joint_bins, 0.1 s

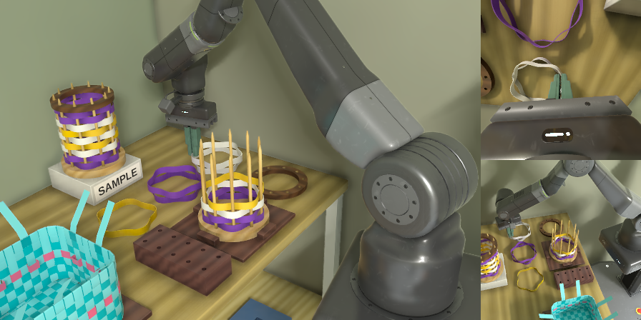R joints 21 57 66 0 57 67, 608 -277 35, 0 0 -100, 100 4 0, 2. Torso joints 462. Camera -23 680 613, 41 -78 -47, -89 -45 -4

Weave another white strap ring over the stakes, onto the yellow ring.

128 128 128 128 128 128 0 128
